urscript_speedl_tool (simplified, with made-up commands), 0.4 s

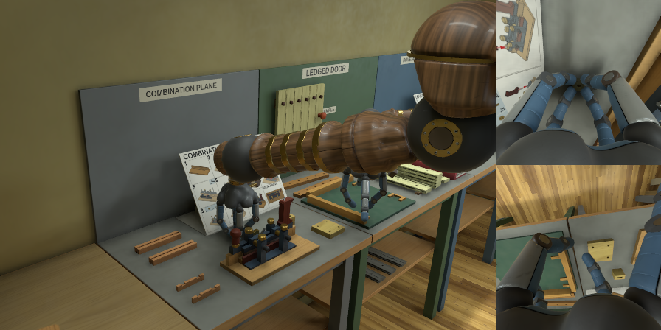R 387 615 1360, 0 100 0, -98 0 18, 30, tips 0 -25 179, 147 0 157, 0 25 179, -146 0 157. L -27 708 1326, 0 100 0, 99 0 12, 19, tips 0 19 179, 19 0 179, 0 -20 179, -20 0 179. Base. Camera 728, 0 33 94, 100 -1 0

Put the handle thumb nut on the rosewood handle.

right: speedl(in_tool([0.001, 0.000, -0.001, 0.00, 0.00, 0.00]), a=5)
right: rq_move(217)
right: set_thumb([0.000, 0.000, 0.000])
right: set_index([0.000, 0.000, 0.000])
right: set_middle([0.000, 0.000, 0.000])
right: set_ring([0.000, 0.000, 0.000])
left: speedl(in_tool([-0.059, 0.045, -0.158, 0.00, 0.00, 0.00]), a=5)
left: rq_move(249)
left: set_thumb([0.000, 0.000, 0.000])
left: set_index([-0.003, 0.000, -0.002])
left: set_middle([0.000, 0.000, 0.000])
left: set_ring([0.000, 0.000, 0.000])
set_base([0.000, 0.000, 0.000])
